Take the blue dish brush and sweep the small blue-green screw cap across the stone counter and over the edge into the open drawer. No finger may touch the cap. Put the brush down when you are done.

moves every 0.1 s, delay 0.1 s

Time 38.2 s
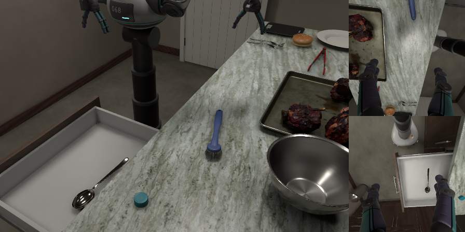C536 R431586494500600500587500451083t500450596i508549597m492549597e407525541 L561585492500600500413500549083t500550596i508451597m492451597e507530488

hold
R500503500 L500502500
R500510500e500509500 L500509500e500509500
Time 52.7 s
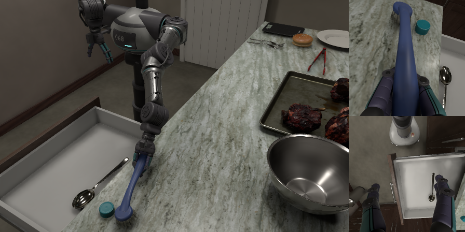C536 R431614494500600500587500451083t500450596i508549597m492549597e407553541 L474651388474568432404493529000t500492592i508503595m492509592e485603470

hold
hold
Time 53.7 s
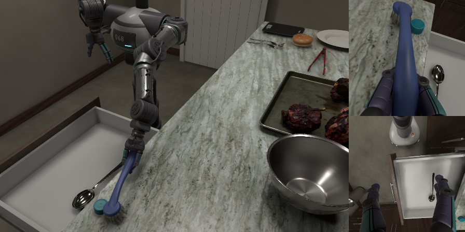C536 R431614494500600500587500451083t500450596i508549597m492549597e407553541 L463651393475569432404493529000t500492592i508503595m492509592e476600473

L478499509
L480499508
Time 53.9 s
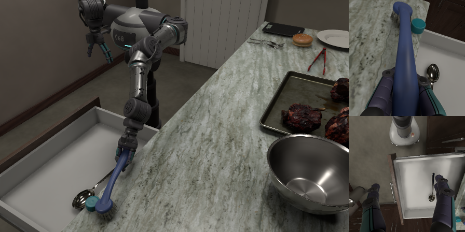C536 R431614494500600500587500451083t500450596i508549597m492549597e407553541 L458651395475569432404493529000t500492592i508503595m492509592e473599475

L483499507
L486500506
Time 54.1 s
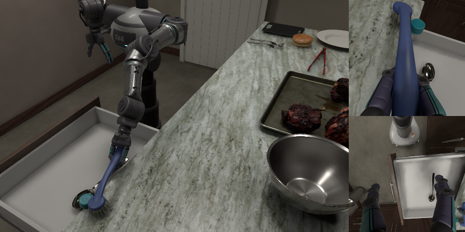C536 R431614494500600500587500451083t500450596i508549597m492549597e407553541 L454651396475569432404493529000t500492592i508503595m492509592e471598476

L490500504
L495499502
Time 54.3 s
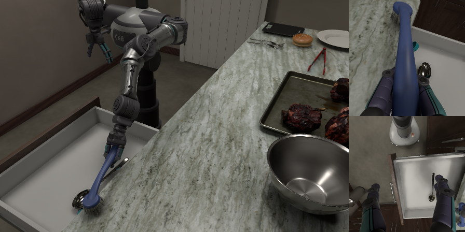C536 R431614494500600500587500451083t500450596i508549597m492549597e407553541 L451651398475569432404493529000t500491592i508503595m492509592e469599477

L498499501
hold
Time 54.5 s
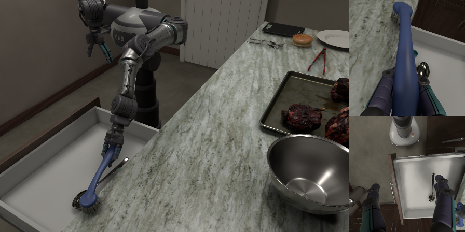C536 R431614494500600500587500451083t500450596i508549597m492549597e407553541 L450651398475569432404493529000t500491592i508503595m492509592e469599477

Lm500508493
hold
hold
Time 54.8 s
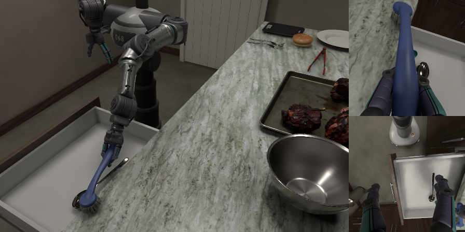C536 R431614494500600500587500451083t500450596i508549597m492549597e407553541 L450651398474569432404493529000t500492591i508503595m492510591e469599477

L503497500t500490493m500506496
L508495500500501500500
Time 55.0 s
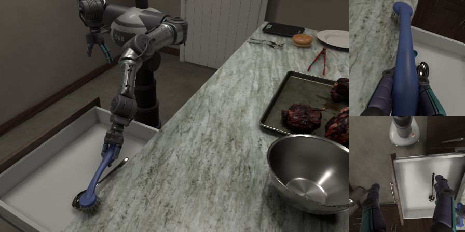C536 R431614494500600500587500451083t500450596i508549597m492549597e407553541 L451650398474569432404493529000t500492592i508503595m492511591e469598477

L515493501500503500500e506486499
L522491502500504501500e509482498
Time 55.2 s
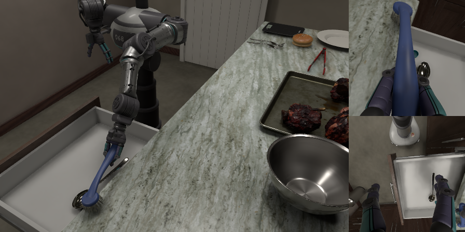C536 R431614494500600500587500451083t500450596i508549597m492549597e407553541 L454649398473569433405493531000t500492592i508503595m492510591e470595477

L531492502500504501500
L537496503499505501500
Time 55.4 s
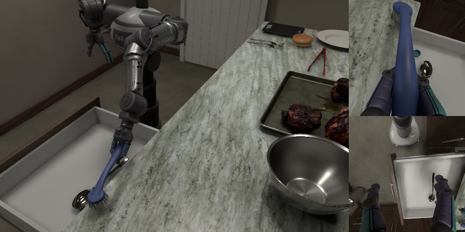C536 R431614494500600500587500451083t500450596i508549597m492549597e407553541 L461647398471569433406492533000t500492592i508503595m492510591e474591476

L540499503499505501500
L540501503500505500500
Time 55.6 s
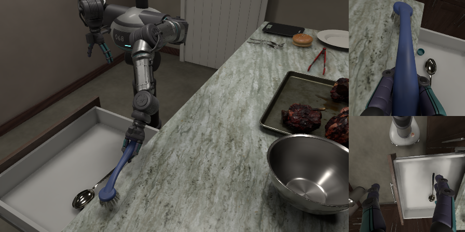C536 R431614494500600500587500451083t500450596i508549597m492549597e407553541 L469647399467568434407491537000t500492592i508503595m492510591e479588474

L534504503500504500500
L527507502500503500500
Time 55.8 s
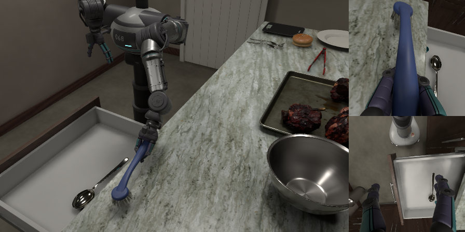C536 R431614494500600500587500451083t500450596i508549597m492549597e407553541 L477648400465568435409491540000t500492592i508504594m492510591e483587473

L518508501500502500500
L511507501
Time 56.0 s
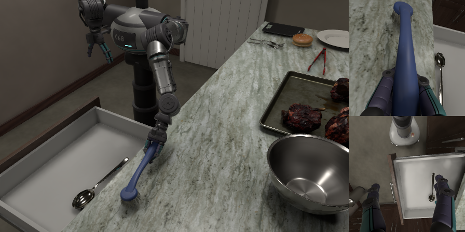C536 R431614494500600500587500451083t500450596i508549597m492549597e407553541 L482650400464568436409491541000t500492592i508504594m492510591e486589471

L505505501
L502504501t500491493i500512493m500505496
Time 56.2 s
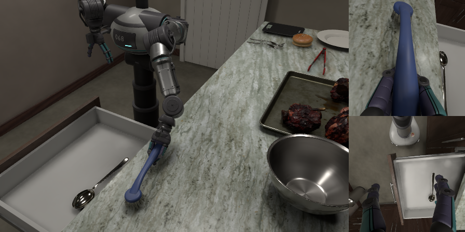C536 R431614494500600500587500451083t500450596i508549597m492549597e407553541 L483651400464568436409491541000t500492592i508504594m492510591e487589471

Lt500497498i500504498m500502499
L501500500t500501500i500500501m500499500
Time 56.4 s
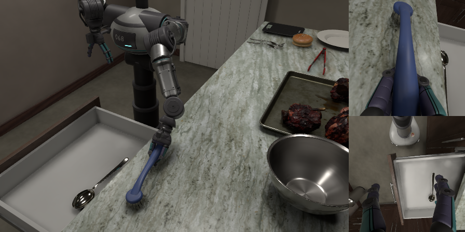C536 R431614494500600500587500451083t500450596i508549597m492549597e407553541 L483652400464568436409491541000t500492592i508503595m492510591e487590471

Li500500499
Lt500501500i500500499m500499500
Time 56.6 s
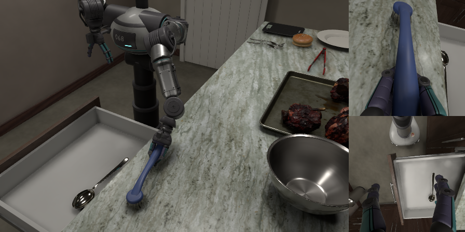C536 R431614494500600500587500451083t500450596i508549597m492549597e407553541 L483652400464568436409491541000t500493592i508501596m492509592e487590471

Li500500499m500499500
Lt500506502i500497500m500494502
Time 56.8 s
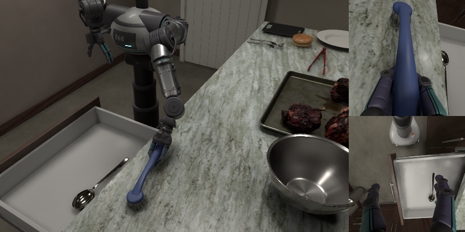C536 R431614494500600500587500451083t500450596i508549597m492549597e407553541 L483652400464568436409491541000t500493592i508501595m492509592e487590471

Lt500513503i500491501m500486504
Lt500520503i500485501m500482504
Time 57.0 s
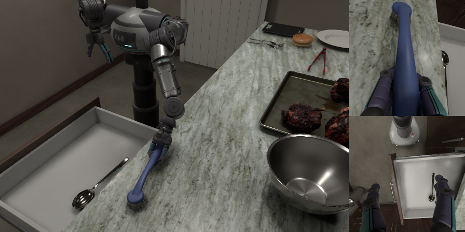C536 R431614494500600500587500451083t500450596i508549597m492549597e407553541 L483652400464568436409491541000t500495591i508501594m492507592e487590471

Lt500520504i500478502m500481505
Lt500519504i500471502m500480504
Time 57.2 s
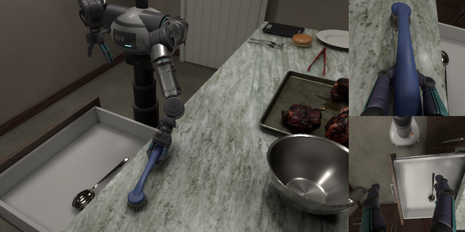C536 R431614494500600500587500451083t500450596i508549597m492549597e407553541 L483652400464568436409491541000t500505593i508492595m492497594e487590471

Lt500515503i500479501m500482503
Lt500512501i500484499m500485501
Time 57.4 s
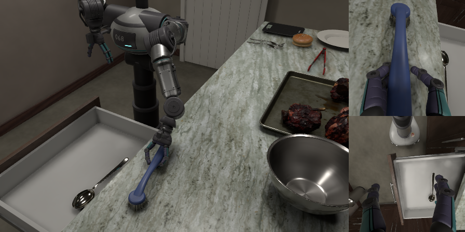C536 R431614494500600500587500451083t500450596i508549597m492549597e407553541 L483652400464568436409491541023t500515596i508476596m492486596e487590471

Lt500509500i500496500
Lt500506500i500502501m500494500
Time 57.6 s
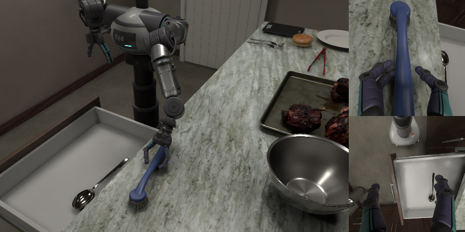C536 R431614494500600500587500451083t500450596i508549597m492549597e407553541 L483652400464568436409491541036t500522596i508470596m492479597e487590471

Li500505501
hold
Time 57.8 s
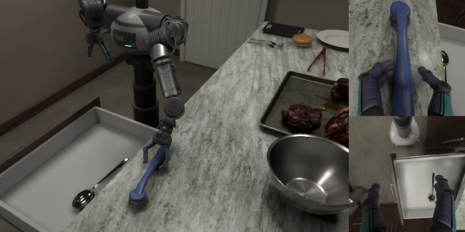C536 R431614494500600500587500451083t500450596i508549597m492549597e407553541 L483652400464568436409491541038t500524596i508473597m492477597e487590471

Li500503500
hold
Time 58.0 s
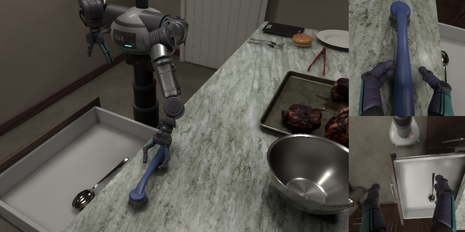C536 R431614494500600500587500451083t500450596i508549597m492549597e407553541 L483652400464568436409491541038t500525596i508475597m492476597e487590471

hold
L500497501t500504500i500497500m500496500
L501494502t500507500i500493500m500493500
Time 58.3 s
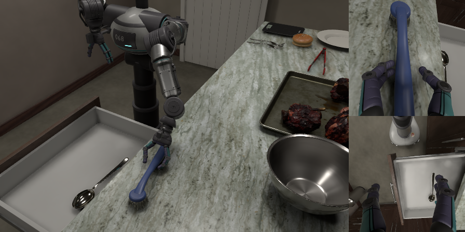C536 R431614494500600500587500451083t500450596i508549597m492549597e407553541 L483651400464568436409491541039t500525596i508475597m492475597e487589471

L502489503t500510500i500490500m500490500
L504484505t500510500i500490500m500490500e497487504
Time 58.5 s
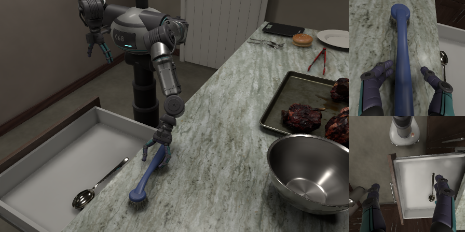C536 R431614494500600500587500451083t500450596i508549597m492549597e407553541 L484649401464568436409491541049t500531596i508470597m492470597e487587472

L505478508e495481507
L505474513
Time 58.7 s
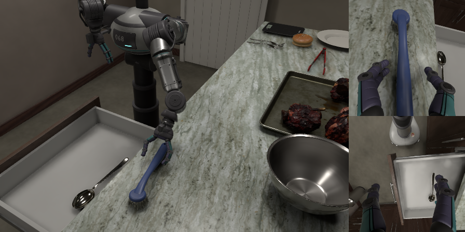C536 R431614494500600500587500451083t500450596i508549597m492549597e407553541 L485645402464568436409491541060t500536596i508465597m492465597e486583473

L505471518
L505470521
